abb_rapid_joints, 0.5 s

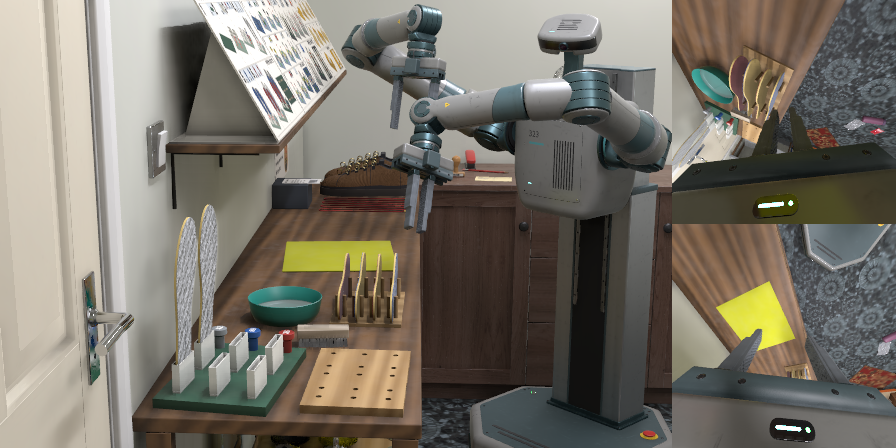R joints 130 41 -88 117 118 -94 -121, 479 -159 1124, 22 6 -97, -33 94 -2, 81. L joints 113 18 -110 90 78 -87 -34, 746 137 964, 47 33 -82, -88 31 -37, 19. Torso joints 561. Base. Camera 2212 1654 1446, -62 -75 -22, -77 64 -1
T_ROB_R: MoveAbsJ [129.8,40.6,-88.3,116.8,117.5,-94.0,-120.7], vmax, fine, tool0;
T_ROB_R: g_MoveTo 80.7;
T_ROB_L: MoveAbsJ [113.3,18.2,-109.6,89.9,78.3,-87.0,-33.9], vmax, fine, tool0;
T_ROB_L: g_MoveTo 19.2;
Set_torso [561.5];
Set_base [0.0,0.0,0.0];

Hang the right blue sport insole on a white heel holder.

T_ROB_R: MoveAbsJ [129.7,40.6,-88.3,116.9,117.5,-93.9,-120.7], vmax, fine, tool0;
T_ROB_L: MoveAbsJ [112.5,5.9,-115.8,83.0,76.5,-90.9,-59.9], vmax, fine, tool0;
Set_torso [562.4];
Set_base [-0.1,-0.3,0.0];
